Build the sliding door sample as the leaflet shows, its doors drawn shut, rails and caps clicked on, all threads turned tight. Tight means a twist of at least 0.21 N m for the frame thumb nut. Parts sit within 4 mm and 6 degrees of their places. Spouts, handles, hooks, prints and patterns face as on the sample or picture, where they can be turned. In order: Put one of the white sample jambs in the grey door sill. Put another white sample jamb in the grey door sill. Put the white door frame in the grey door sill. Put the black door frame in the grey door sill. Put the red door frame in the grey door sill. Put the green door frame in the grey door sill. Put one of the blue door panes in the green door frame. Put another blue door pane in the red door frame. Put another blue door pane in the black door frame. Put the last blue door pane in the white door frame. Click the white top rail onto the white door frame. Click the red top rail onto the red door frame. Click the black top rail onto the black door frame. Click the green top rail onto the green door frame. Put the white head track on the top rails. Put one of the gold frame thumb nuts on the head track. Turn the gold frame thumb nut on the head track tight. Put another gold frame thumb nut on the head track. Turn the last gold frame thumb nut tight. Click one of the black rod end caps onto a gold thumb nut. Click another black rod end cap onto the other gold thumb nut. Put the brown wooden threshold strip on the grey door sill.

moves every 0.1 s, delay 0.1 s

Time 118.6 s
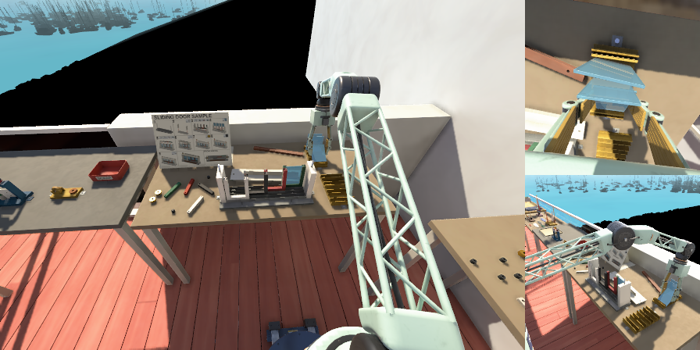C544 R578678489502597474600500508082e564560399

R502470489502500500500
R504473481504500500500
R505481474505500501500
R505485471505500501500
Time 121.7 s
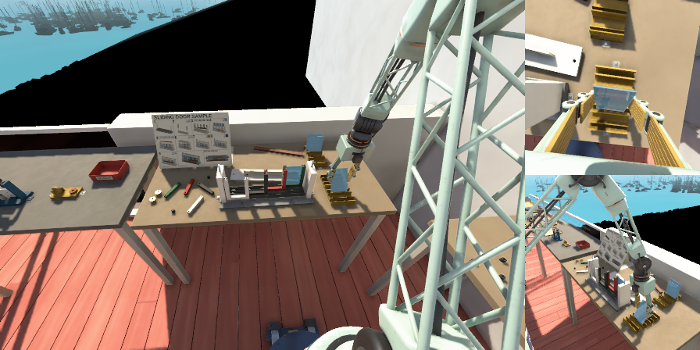C544 R591672425500599514600499507082e576486356

R500506500497500500500
R501503500498500499500
R500501500499500500515
R500500500500500500500
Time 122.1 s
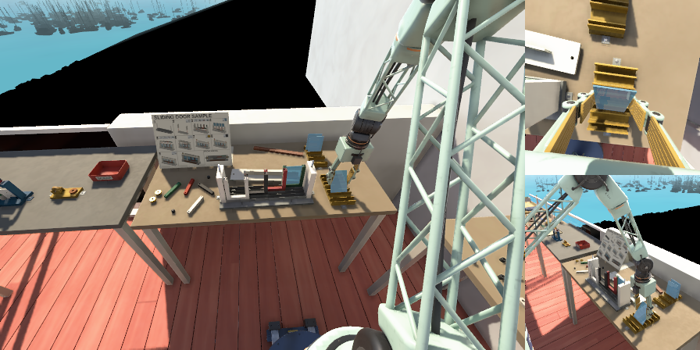C544 R591674425500600510600500507082e576489359

hold
R500500500
hold
hold
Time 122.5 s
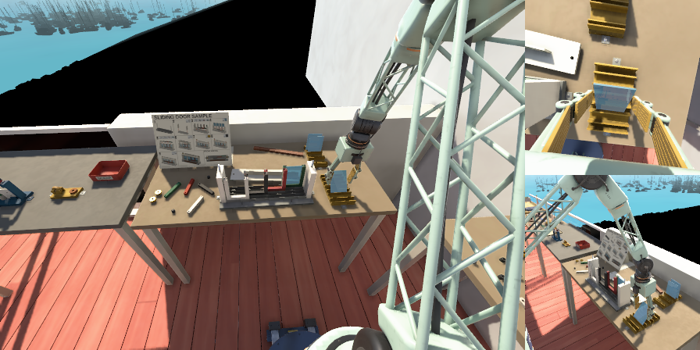C544 R591674425500600510600500507098e577489359

hold
R500493500
R500485500500500500460
R500475500500500500460
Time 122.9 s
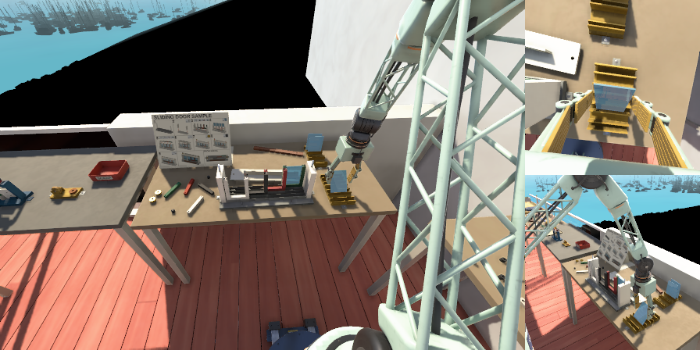C544 R591673425500600510600500507098e576488358

R499469501499502500460
R499471503496507500460
R499478506493512500460
R500487508491515500460
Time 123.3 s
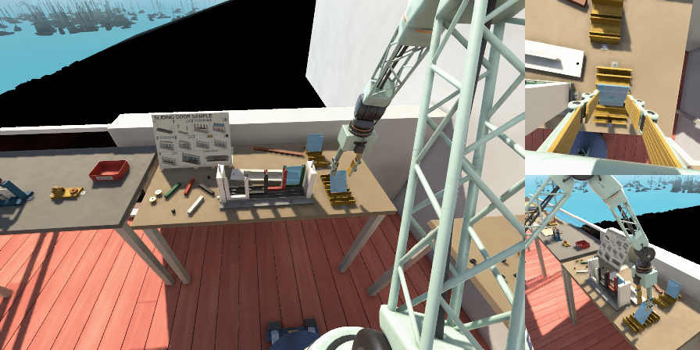C544 R591660426501600507600500500060e574481352

R500491507491516500461
R500494507491516499500
R500497507491516499500
R499498508491516498500
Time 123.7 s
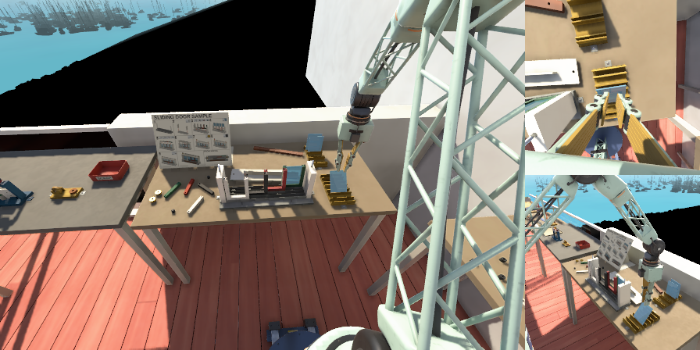C544 R591656429501600493597497476018e572484355

R500499508491516497500
R499500508492515497500
R500500507492515496500
R500501507492515496500
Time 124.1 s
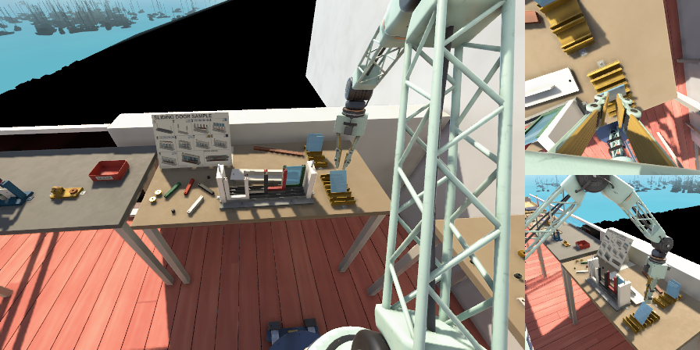C544 R590655432502598480588489454018e571492363

R499502508492515495500
R500502508492515495500
R499502507492515495500
R500502507492515494500
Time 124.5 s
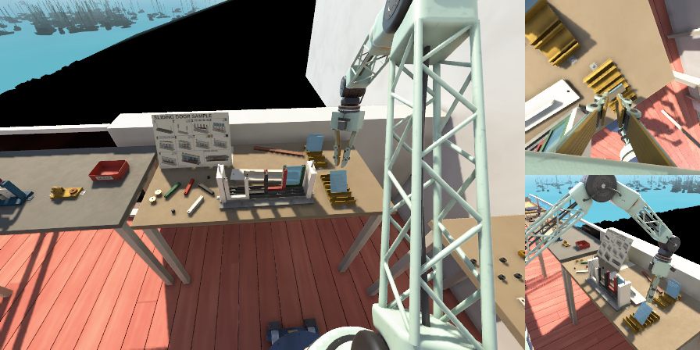C544 R590655436503595468574476437018e571501370

R499502507492515493500
R499503507491514493500
R500503506491514493500
R500504506492514492500
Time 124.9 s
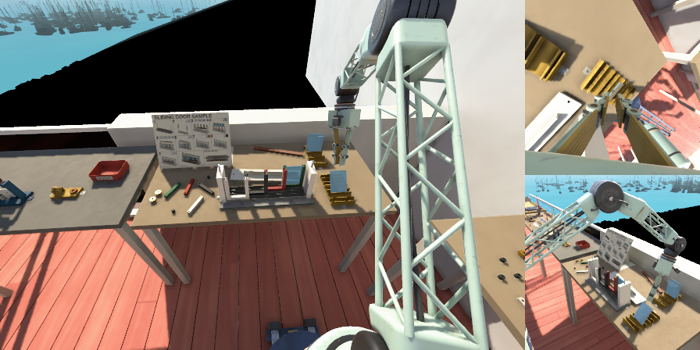C544 R590655439503590456555461426018e570512378

R500503505492513491500
R499504505492513491500
R499506505492513491500
R500506504492513490500
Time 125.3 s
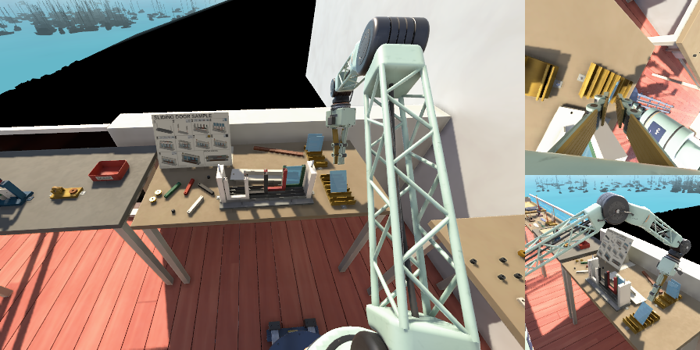C544 R590656441504583445532446422018e570525386

R500507503492512490500
R500510499492511491500
R500513496493509492500
R500511495495505495500
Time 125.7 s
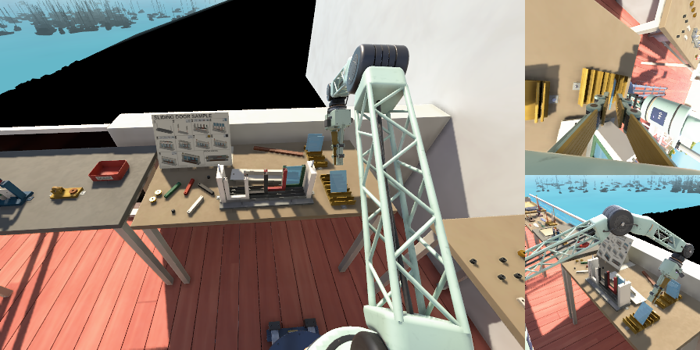C544 R590659442505576435510435425018e570539392

R500507496
hold
hold
hold
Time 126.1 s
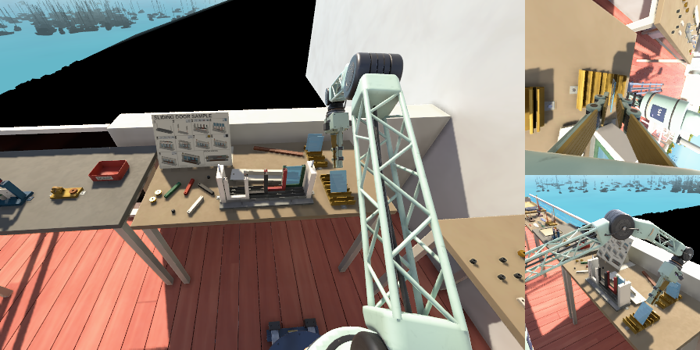C544 R590662441505574433506432427018e570545394

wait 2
R500503496501500500500
R500507492
R501509490502500500500
R501511490
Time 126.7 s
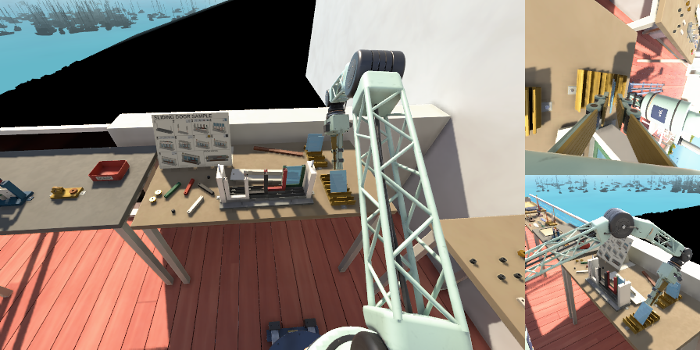C544 R590664438505574433506433426018e570543394

R500508491
R500507494502500500500
R500503496
hold
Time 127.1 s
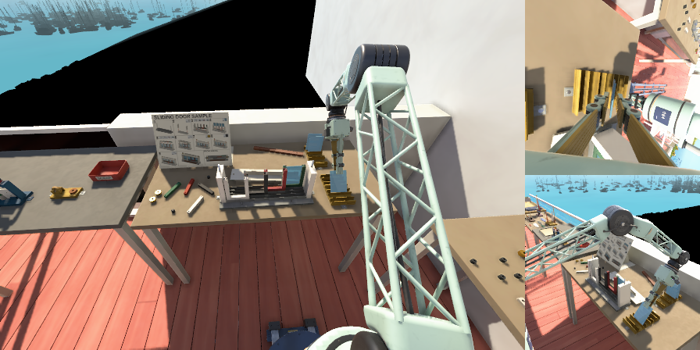C544 R590667435506576435506435425018e570539392

hold
R500500500500500500482
hold
hold
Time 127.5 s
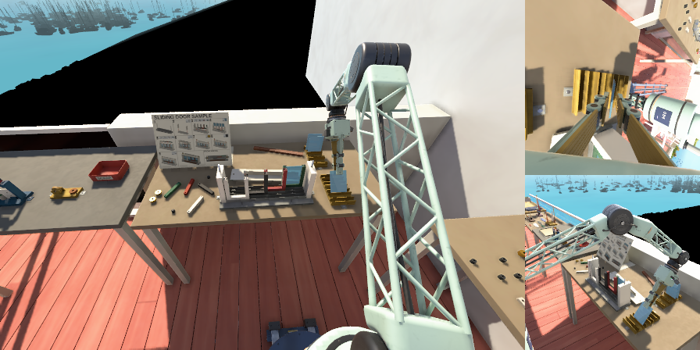C544 R590667435506576435506435424013e570538392

hold
hold
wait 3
R500494503
R500487505
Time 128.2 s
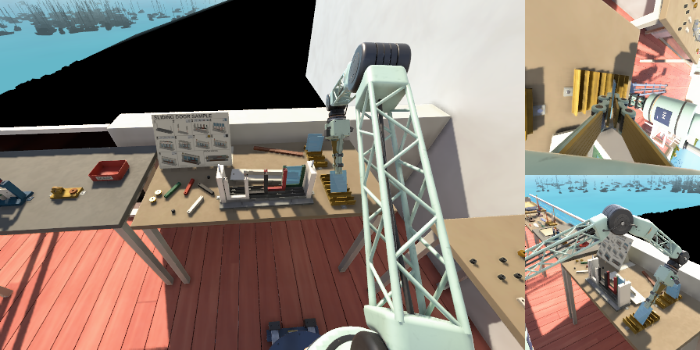C544 R590667435506576435506435424002e570538392

R500481505
R499476503
R498467501
R498457500
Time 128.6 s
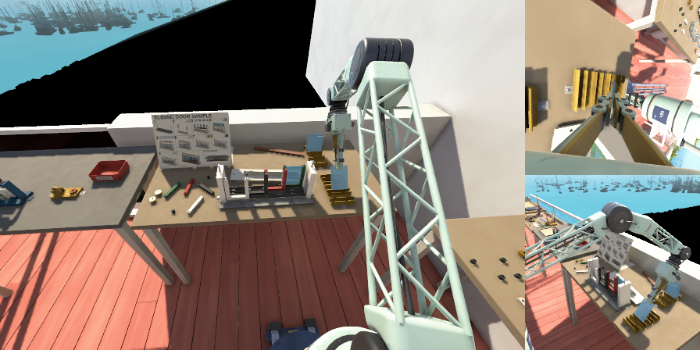C544 R590660436506576436506435424002e570535390

R496452499500500500500
R494450498501501500500
R490449498501501500500
R487449497502500500500
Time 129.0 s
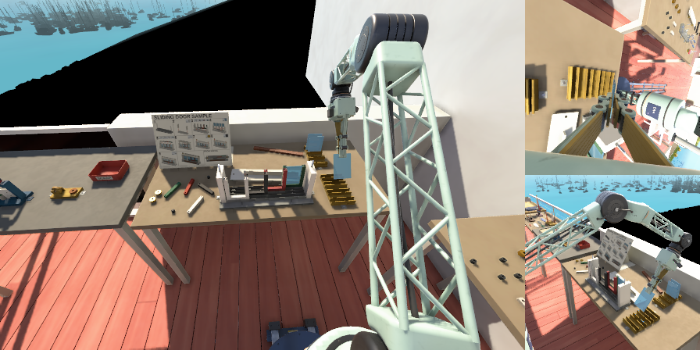C544 R588639436506578437505437423002e568522384

R483452496503500500500
R478454495504500500500
R471458493506500500500
R465463492507500500500
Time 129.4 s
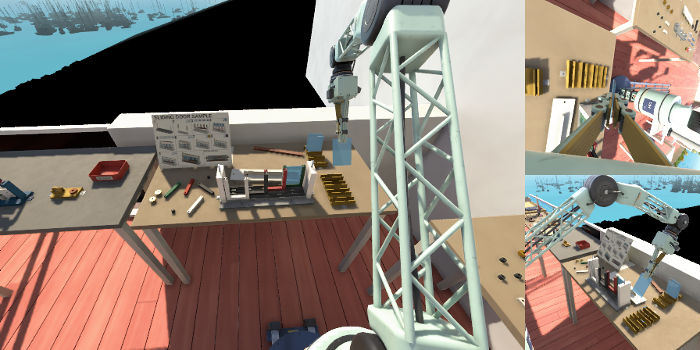C544 R580618434506581442505442419002e563505374

R460469491509500500500
R456476490511500500500
R453484488512500500500
R450491489512500500500
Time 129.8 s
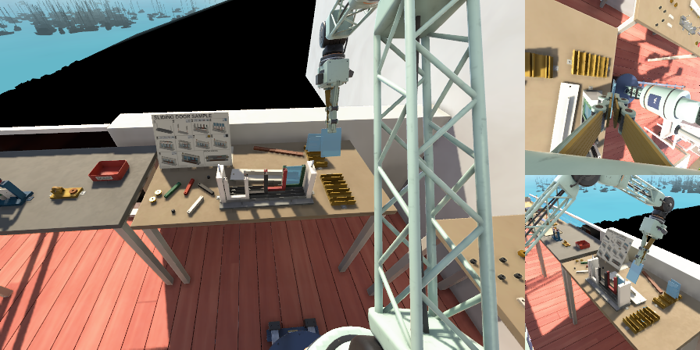C544 R563604430508589454505454411002e552485359

R449497489512500501500
R449500489513500501500
R450502488513500501500
R450504489513499501500
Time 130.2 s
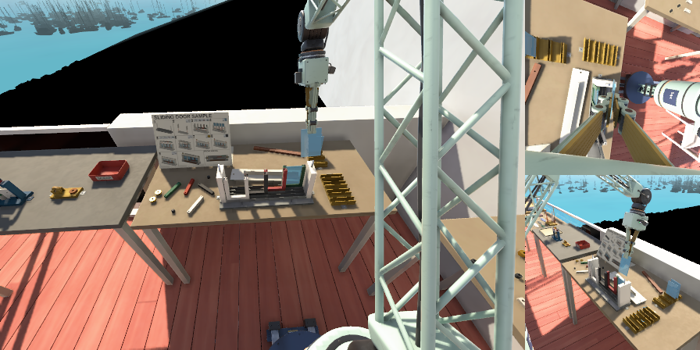C544 R541602425510595472506471404002e540471342

R450507489513499501500
R451511489512500501500
R456517490511500501500
R463522492509499502500
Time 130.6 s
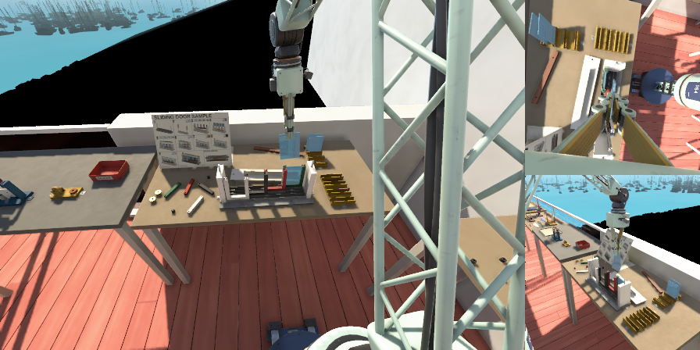C544 R519606420511599491506490401002e530461328

R477523494506499502500
R490522498
R498516501
R501509501
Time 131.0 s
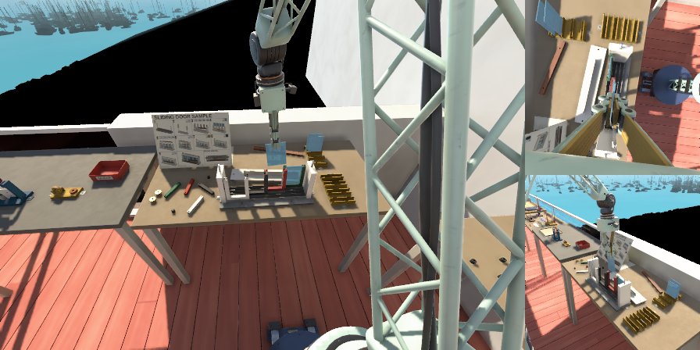C544 R507615417511599501507500400002e524460325

hold
hold
hold
hold
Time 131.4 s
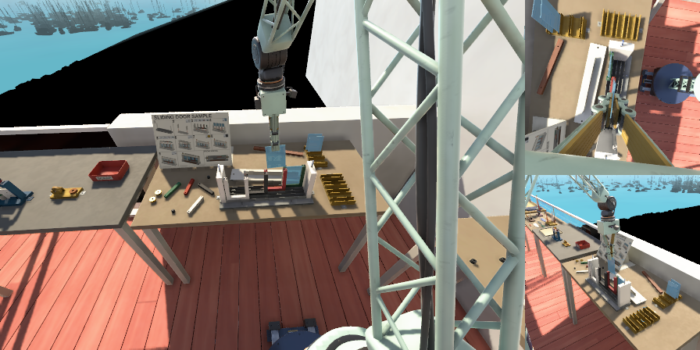C544 R508618417510600500507500400002e524461327

hold
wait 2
R499506500
R498511500501500500500
R498511501
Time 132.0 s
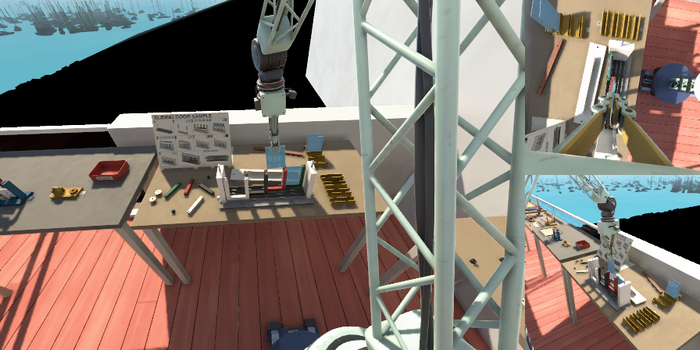C544 R507619417510600500507500400002e524462327

R499506500
R499504500
R498504500
R499506500
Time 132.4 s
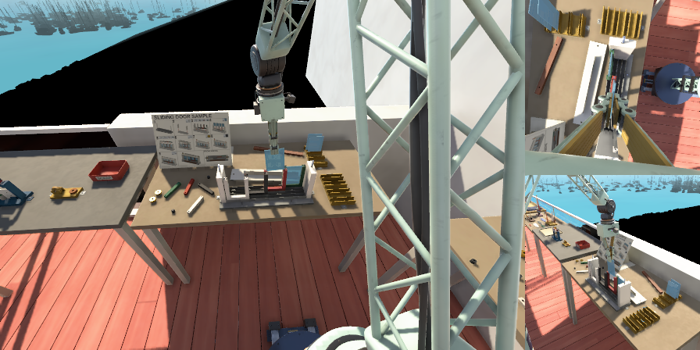C544 R507622417510600501507501400002e523463328

R501509500500500502500
R506514501500500505500
R509521501499500507500
R507532501499500507500
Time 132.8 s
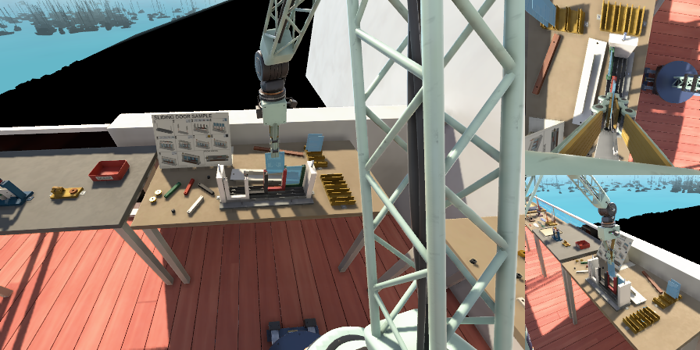C544 R508628417506600501507500400002e524464331

R504541500500501504500
R501544500
R500540500501500500500
R500529500
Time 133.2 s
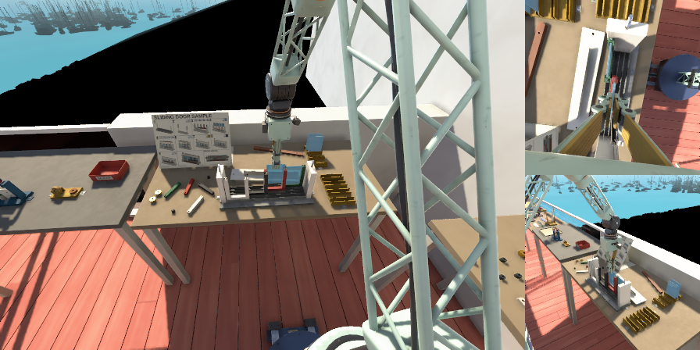C544 R510646417500600500507499400002e526471341

R500517499
R500506499
hold
hold
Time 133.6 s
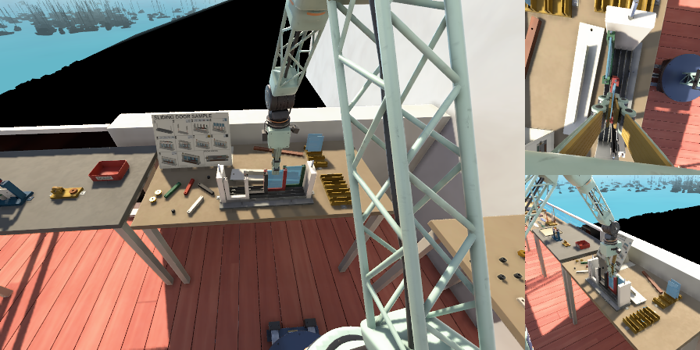C544 R510652417500600500507500400002e525475345

R500501500500500500510
hold
hold
hold
hold
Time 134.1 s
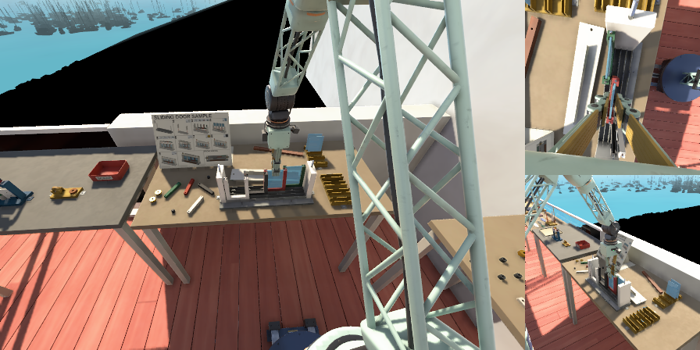C544 R510652417501600500507500400016e525475346

hold
hold
hold
R500493500
R501485501500500500497
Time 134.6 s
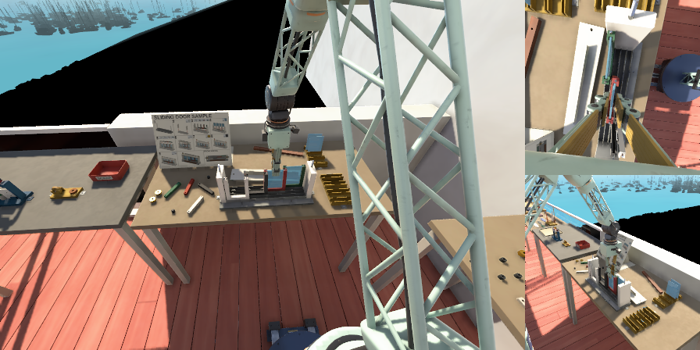C544 R510652417501600500507500400016e525475346

R503476503
R506473508
R515476519
R524481531
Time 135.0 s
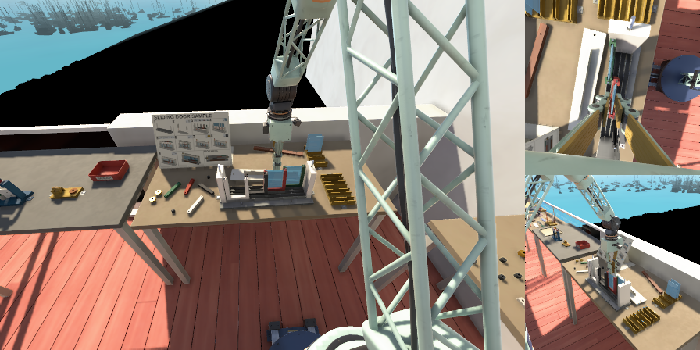C544 R511643419500600501507501400013e527471341

R530488538
R533492541
R534496543
R534498543
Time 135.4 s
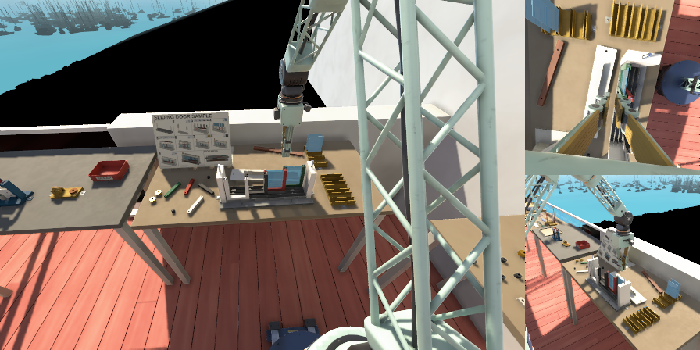C544 R523636434500600500507500400013e534474346

R533500542
R534501543
R534502543
R534503543
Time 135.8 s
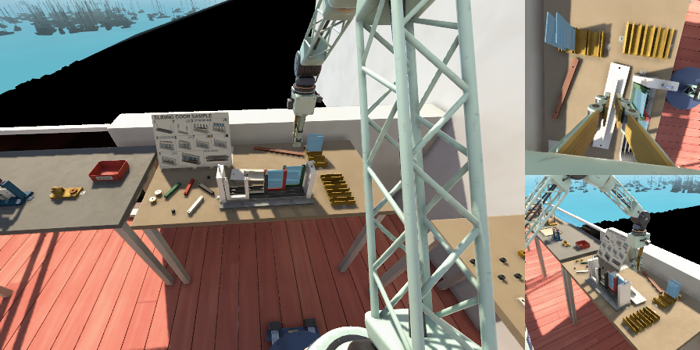C544 R538635453500600499507499400013e542483357

R533504543
R533504543
R534506543
R534508543502499499500
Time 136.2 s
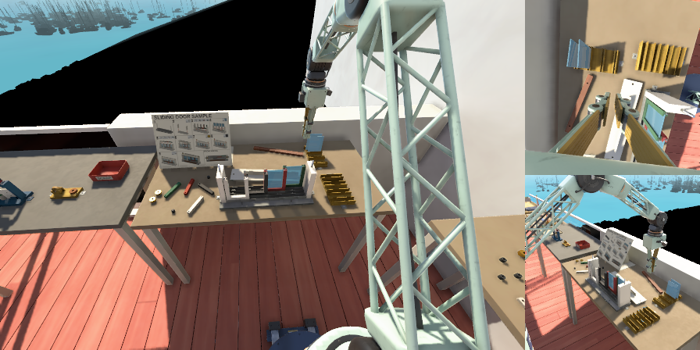C544 R552636472500600499507499400013e550496369

R533511542
R532513541
R530518539
R526523534
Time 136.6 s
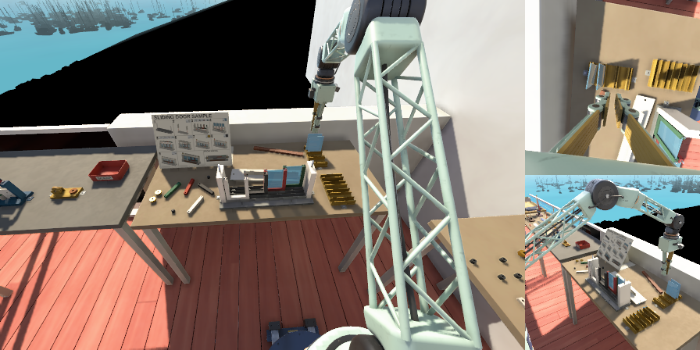C544 R567640490500600498508498400013e558515381

R517525523
R508524512
R503517505
R501510502
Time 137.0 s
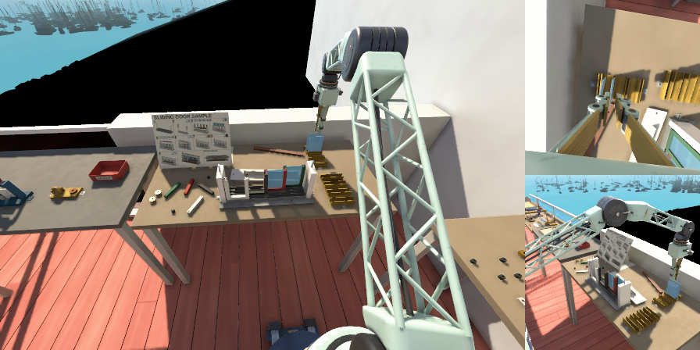C544 R575649501500600498508498400013e563531389

hold
R499501500501500500500
hold
hold
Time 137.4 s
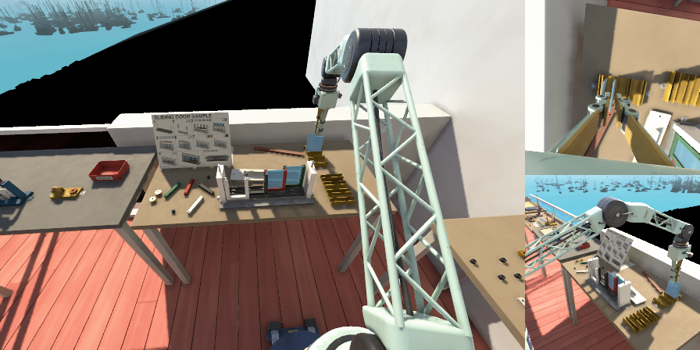C544 R575652501500600500508500400013e563531389

hold
R500505500
R500510501
R500511501
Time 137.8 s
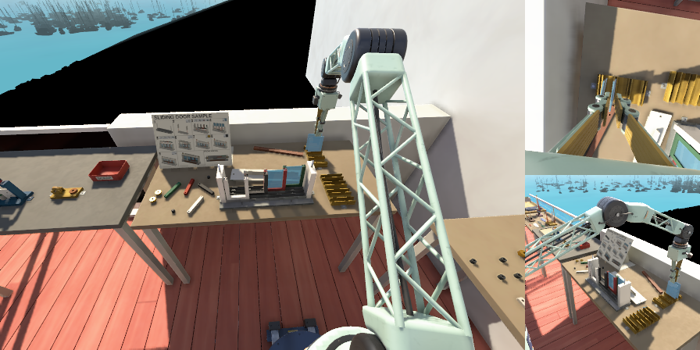C544 R575653501500600500508500400013e563531390

R500510500
R500509498
R500510497
R500508496
